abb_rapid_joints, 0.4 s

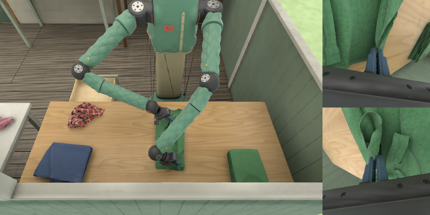R joints 67 46 -101 114 79 -34 66, 615 -32 865, 2 65 -76, -4 -76 -65, 5. L joints 81 -4 -123 46 80 -92 -127, 932 -3 853, 2 65 -76, 3 76 65, 3. Torso joints 814. Base. Camera 1387 -121 2116, -57 1 -82, 2 100 1
T_ROB_R: MoveAbsJ [66.9,46.0,-101.1,113.8,79.3,-33.9,65.5], vmax, fine, tool0;
T_ROB_R: g_MoveTo 5.2;
T_ROB_L: MoveAbsJ [80.7,-4.4,-123.0,45.6,79.8,-92.0,-127.1], vmax, fine, tool0;
T_ROB_L: g_MoveTo 2.9;
Set_torso [813.7];
Set_base [0.0,0.0,0.0];

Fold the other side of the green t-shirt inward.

T_ROB_R: MoveAbsJ [66.3,46.4,-100.9,113.6,79.8,-32.6,64.1], vmax, fine, tool0;
T_ROB_R: g_MoveTo 7.0;
T_ROB_L: MoveAbsJ [80.5,-4.9,-123.5,45.0,79.3,-92.4,-126.9], vmax, fine, tool0;
T_ROB_L: g_MoveTo 0.0;
Set_base [0.1,0.0,0.0];
